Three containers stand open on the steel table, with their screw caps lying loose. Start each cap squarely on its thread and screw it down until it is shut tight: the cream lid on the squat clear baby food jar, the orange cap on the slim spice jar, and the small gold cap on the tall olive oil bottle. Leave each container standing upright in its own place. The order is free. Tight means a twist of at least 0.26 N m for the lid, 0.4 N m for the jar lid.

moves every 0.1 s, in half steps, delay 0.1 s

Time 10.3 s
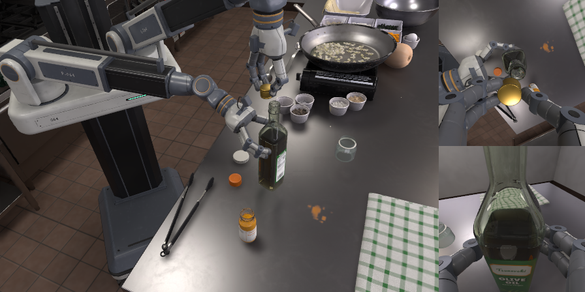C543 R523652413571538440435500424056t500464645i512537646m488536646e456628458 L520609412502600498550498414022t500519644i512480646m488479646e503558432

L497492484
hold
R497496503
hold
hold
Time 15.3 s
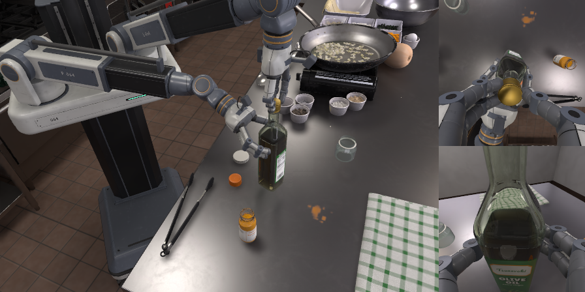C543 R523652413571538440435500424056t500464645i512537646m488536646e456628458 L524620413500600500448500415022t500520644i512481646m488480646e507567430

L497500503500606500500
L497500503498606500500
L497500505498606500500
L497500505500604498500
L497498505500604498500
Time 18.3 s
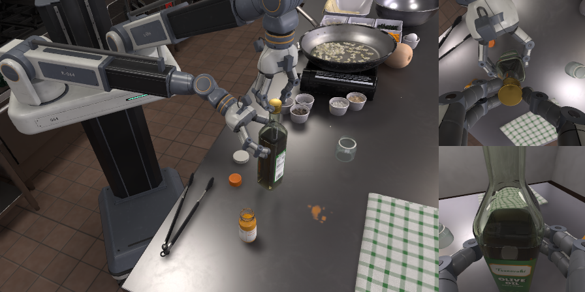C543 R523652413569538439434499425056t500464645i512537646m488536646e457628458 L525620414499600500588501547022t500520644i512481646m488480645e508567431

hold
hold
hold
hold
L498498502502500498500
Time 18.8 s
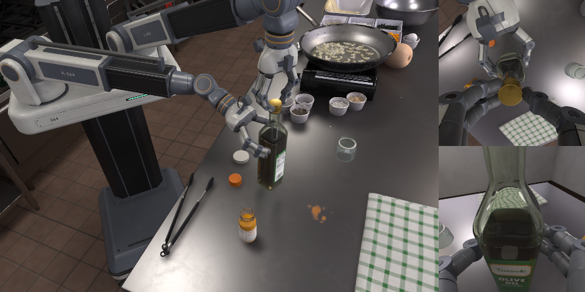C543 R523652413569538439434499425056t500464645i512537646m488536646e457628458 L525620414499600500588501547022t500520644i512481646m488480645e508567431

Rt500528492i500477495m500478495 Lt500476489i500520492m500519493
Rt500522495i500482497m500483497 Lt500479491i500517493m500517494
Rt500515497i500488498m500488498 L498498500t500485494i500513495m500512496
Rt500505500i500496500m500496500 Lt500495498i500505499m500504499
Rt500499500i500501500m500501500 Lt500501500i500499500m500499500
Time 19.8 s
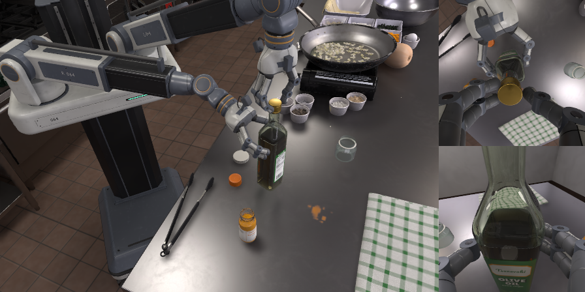C543 R523652413570538439435499424063t500460645i512540646m488540646e456628458 L525621414500600500588500547028t500523645i512477646m488477646e508568431

R497496503t500496500i500503500m500503500 Lt500503500i500497500m500497500
R493494506 L497490503t500505500i500496500m500496500
R490490508t500496500i500503500m500504500 L497484503t500505501i500494501m500495501
R481484516t500496500i500504500m500504500 L499476504497492497500t500506501i500493501m500495501
R473480524m500504500 L500472510495482495500t500505500i500493500m500495500
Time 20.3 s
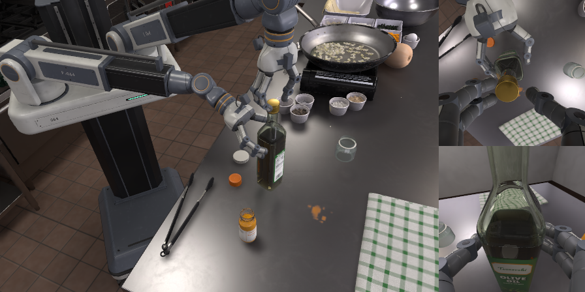C543 R522651415570538439435499424071t500455645i512543646m488543646e455627459 L525619414500600500588500548038t500527645i512471647m488473646e508566431

R464478531498498502500t500496500i500505500m500505500 L502470520490466492500t500505500i500495500m500496500
R462480533493494508500i500503500 L506474525484452491500t500504500i500498500m500496500
R464488532486488519500t500497500i500503500m500503500 L507480533477436489500t500504500i500499500m500496500
R468502530477478534500 L511486539471424490500t500505500i500497500m500495500
R472518529468466548500 L515498540468422493500
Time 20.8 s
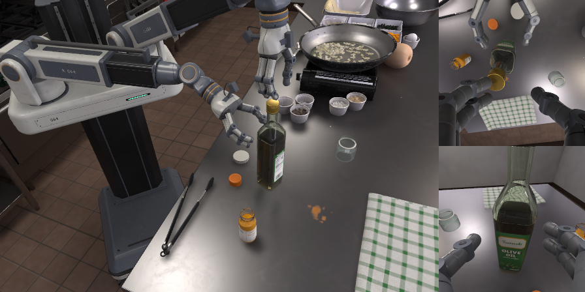C543 R513648423570541441441487421081t500451645i512548646m488549646e447623465 L527613420511599488560503580051t500534645i512466647m488467646e504562441

R475528526460458558500m500500501 L520510535466424495500t500504500i500496500m500496500
R477532526455450563500 L528530527465428498500
R475532526455444563500t500501500i500499500m500499500 L535548521463432500500t500503500i500497500m500497500
R471532527454440561500 L540560516462434502500
R469530527456438561500m500499499 L542568513462436502500t500503500i500497500m500497500
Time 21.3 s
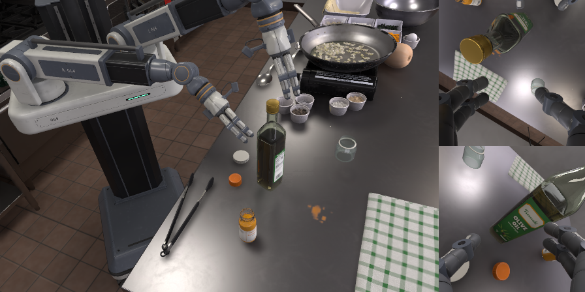C543 R506657430566558452499437422082t500450645i512549646m488549647e442622466 L536621427528591470497532595061t500539645i512462647m488462646e500572459

R467530528456434559500t500504500i500497500m500499500 L542570513460440505500t500503500m500497500
R467528528457430557500t500500501i500499500 L542570515457442508500t500504500i500496500m500496500
R463528529459428554500t500503500i500497500m500497500 L542566515455444510500
R463524529462426551500t500499500i500499500m500499500 L541564518453446510500t500503500i500496500m500496500
R465524526464424549500t500503500i500496500m500497500 L539562518452448513500
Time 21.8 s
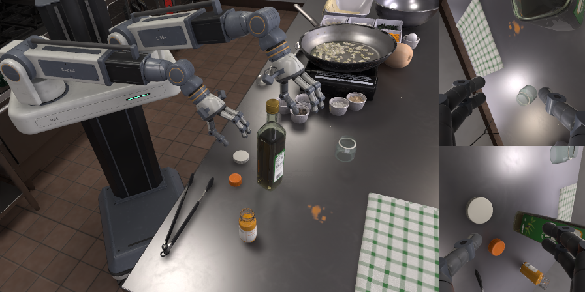C543 R497666438557574465570434474077t500453645i512546646m488547647e439621466 L548640431543579456449562560069t500544645i512457647m488457646e501594470

R472522523463420547500t500499500i500499500m500499500 L537560519450450515500t500503500i500497500m500497500
R485520516467418546500t500500501i500501500 L537558520448452516500
R498518511469418544500t500499500i500501500 L538558522446454516500t500504500i500497500m500497500
R510518506470416541500t500501500 L536556523445456518500i500497500
R517516502474414539500t500500499 L534554525443460521500t500504500i500496500m500496500
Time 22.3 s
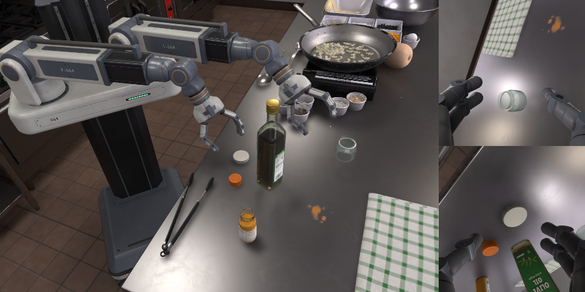C543 R493673443544587477582472551076t500453646i512546646m488545647e441620464 L559657436556562444425566498077t500548645i512454647m488454647e502616480

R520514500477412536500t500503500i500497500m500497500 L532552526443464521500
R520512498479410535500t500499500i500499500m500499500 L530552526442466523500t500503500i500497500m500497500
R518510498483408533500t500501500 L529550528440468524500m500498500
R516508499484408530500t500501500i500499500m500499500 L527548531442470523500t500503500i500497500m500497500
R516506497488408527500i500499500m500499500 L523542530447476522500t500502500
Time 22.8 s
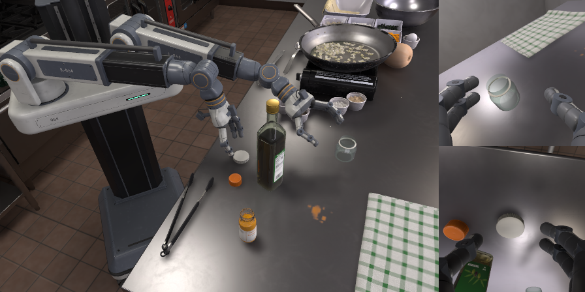C543 R499677443527596489518506598074t500454645i512544646m488544647e457619458 L568671442565541436424532444085t500552645i512450647m488450647e506637489

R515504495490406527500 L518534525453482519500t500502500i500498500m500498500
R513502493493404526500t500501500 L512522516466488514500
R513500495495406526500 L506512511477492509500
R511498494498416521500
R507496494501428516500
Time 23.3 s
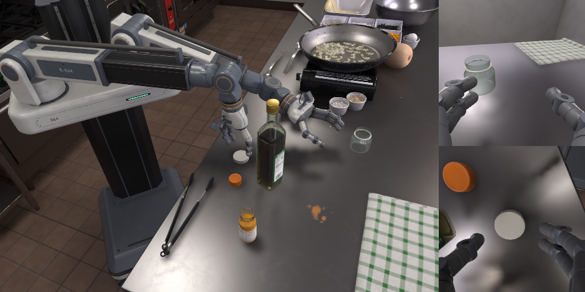C543 R502679442508600497436507576072t500455645i512544646m488544647e472619452 L573679447568529433430500429089t500554645i512448647m488448647e508651495

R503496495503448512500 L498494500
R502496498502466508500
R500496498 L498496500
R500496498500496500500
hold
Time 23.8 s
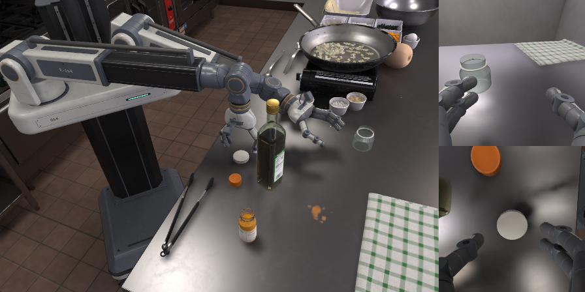C543 R504678441500600500413500550072t500455645i512544646m488543647e480618449 L573679447568529433430501429090t500554645i512448647m488448647e508652495

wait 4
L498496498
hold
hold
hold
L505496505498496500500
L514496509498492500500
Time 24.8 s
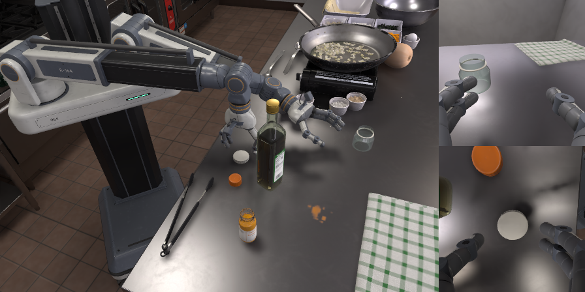C543 R504678441500600500413500550072t500455645i512544646m488543647e480618448 L573678447569529433430500428090t500554645i512448647m488448647e508652495

L528496514500486500500
L539496520500480500500
L544496523500478500500
L542496522500480500500
L533496517500484500500
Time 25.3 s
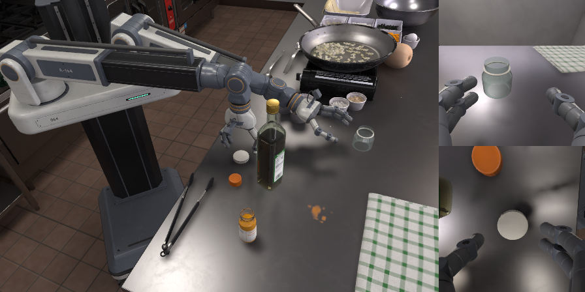C543 R504678441500600500413500550072t500455645i512544646m488543647e480618448 L583678452578529445442500418090t500554645i512447647m488448647e512652494

L519498512500488500500
L508496507
hold
hold
hold
R496502501t500502500i500498500m500498500 L500504500t500499500
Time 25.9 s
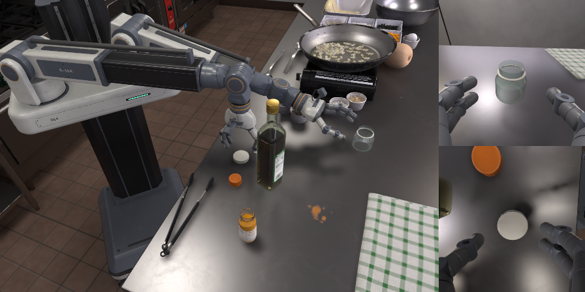C543 R504678441500600500413500550072t500455645i512544646m488543647e480618448 L587678454582529450448500415090t500554645i512447647m488448647e515652492

R496508501t500507500i500495500m500495500 L505510497t500498500
R496516501t500503500i500497500m500497500 L513514493t500494500i500503500m500503500
R496522499t500511499i500491500m500491500 L520514489t500497500
R496528499t500503500i500497500m500497500 L525514484t500499500i500501500m500502500
R498528498t500509499i500493499m500493499 L529512481t500491500i500507500m500508500
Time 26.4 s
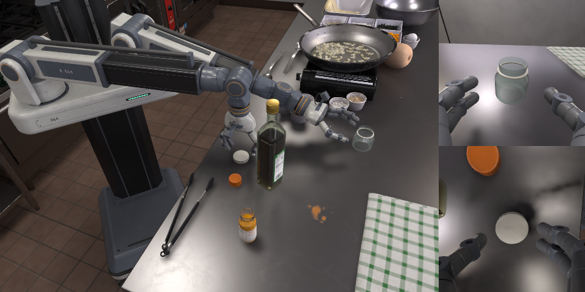C543 R503682441500600500413500550061t500461645i512539647m488539647e479621448 L590682453582529450448500415084t500550645i512449647m488449647e518655491

R498522498t500497500i500501500m500501500 L529510481t500499500i500503500m500503500
R498516498t500499500i500499500m500499500 L525506484t500499500i500505500m500505500
R496508501 L520504487t500500499i500504500m500503500
L513502493t500498500
L505500497t500497500
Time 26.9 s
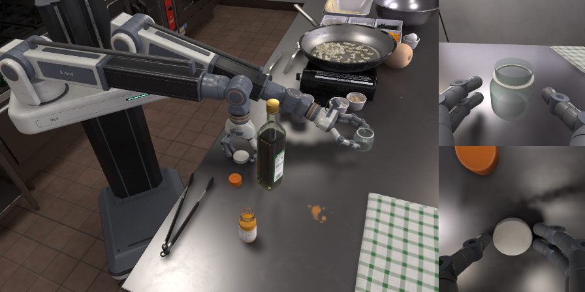C543 R503688440500600500413500550054t500464645i512535646m488535646e479626448 L598685448582529450448500415075t500547645i512455647m488455647e526658487

Ri500500501 Lt500494500i500506500m500506500
Rt500503501i500497501m500497501 Lt500497500i500503500m500503500
Rt500509499i500493500m500493500 Lt500495500i500504500m500504500
Rt500520495i500485497m500485497 Lt500500501i500499500m500499500
Rt500524493i500481496m500481496 L500496500i500499500m500499500
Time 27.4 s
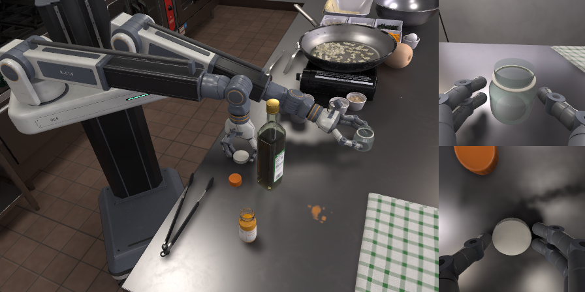C543 R503687440500600500413500550050t500467645i512533647m488533647e479626448 L599686448582529450448500415065t500541645i512460647m488460647e527659486

Rt500514496i500487497m500487497 Lt500499500i500501500m500501500
Rt500508499i500491499m500491499 Lt500494499i500505500m500505500
Ri500492499m500492499 Lt500498500i500502500m500502500
Ri500491499m500491499 Lt500493499i500506499m500506499
Rt500512497i500489498m500489498 Lt500499500i500501500m500501500
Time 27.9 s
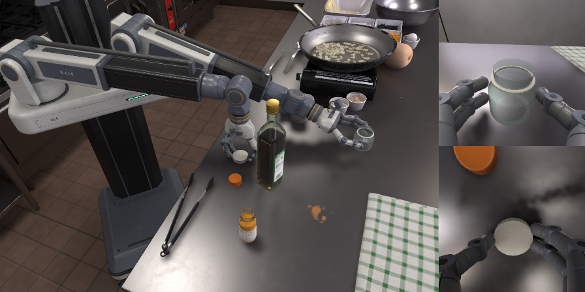C543 R503688440500600501413500550044t500470645i512531646m488531646e479626448 L599686448582529450448500415059t500538645i512462647m488462647e527659486

Rt500521493i500482495m500482495 Lt500493499i500505499m500505499
Rt500528489i500477493m500477493 Lt500486498i500510499m500511499
Rt500528489i500477493m500476493 Lt500476494i500518497m500519497
Rt500529489i500476494 Lt500471491i500522495m500524495
hold
Lt500469489i500524494m500526494
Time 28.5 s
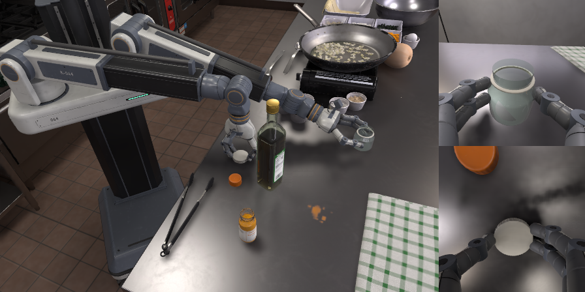C543 R503688440500600500413500550042t500471645i512530646m488530646e479626448 L599686448582529450448500415052t500535645i512466646m488465646e527659486

hold
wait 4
R498494500 L498494498
R498484502 L496490499
R500468510 L488484492500506500500
R502456520500498500500 L477480487500514500500
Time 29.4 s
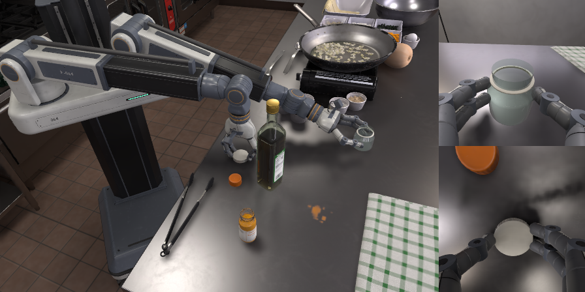C543 R503687440500600500413500550042t500471645i512530646m488530646e479625448 L599685448582529450448500415052t500534645i512466646m488465646e527658486

R507448539498494500500 L461482480500524498500
R511442559500490500500 L446486471500534498500
R515440577500486500500 L429490466500540500500
R517442584500486500500 L417494467500546500500
R516450581500486500500 L410496475500548500500
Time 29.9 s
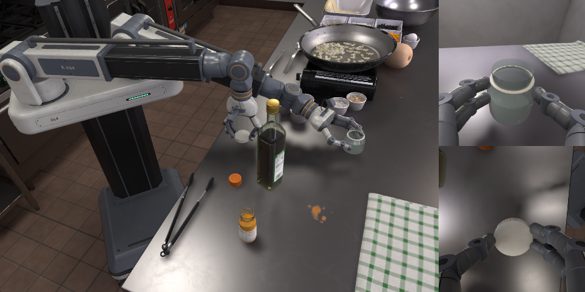C543 R506673453500600500410500543042t500471645i512530646m488530646e482614459 L587682441567529432429500430052t500534645i512466646m488465646e523655490

R513458569500488500500 L408498481500548500500
R508470547500492500500 L406498490502546498500
R504478530502496500500 L406498500500542498500
R501488514502498498500 L409496514500538500500
L413496525500536500500
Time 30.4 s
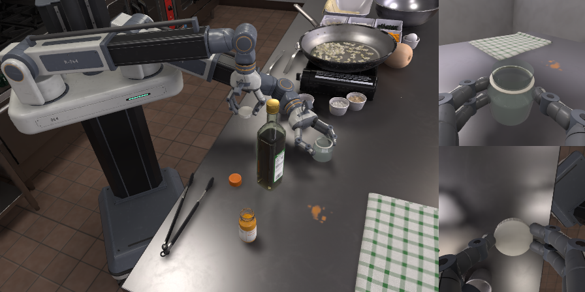C543 R510664468500600500406500535042t500471645i512530646m488530646e485606472 L562682436534529410406501465052t500534645i512466646m488465646e518655497

L415498533500534500500
L416498539500532500500
L417498543500532500500
L416498547500532500500
L417498551500532500500
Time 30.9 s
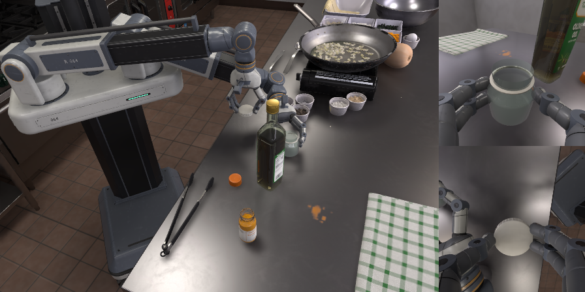C543 R510663469501600500406501535042t500471645i512530646m488530646e485605473 L538682445505529404400500495052t500534645i512466646m488465646e512655507

R498498500 L417498553500532498500
L420498554500532498500
L424500554500530500500
L437506547502526500500
L451510537502520500500
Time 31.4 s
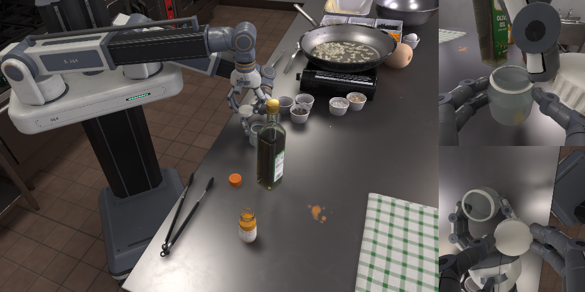C543 R510663469501600500406501535042t500471645i512530646m488530646e485605473 L516682459478529407403501523052t500534645i512466646m488465646e506654518

L471512525500512500500
L485510514500508500500
L493508506500504500500
L496504501
hold
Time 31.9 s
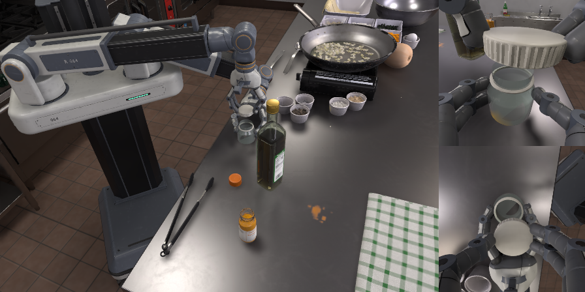C543 R510663469501600500406501535042t500471645i512530646m488530646e485605473 L509685466468529410406500533052t500534645i512466646m488465646e505657521

hold
hold
hold
R500498498
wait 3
R497502495
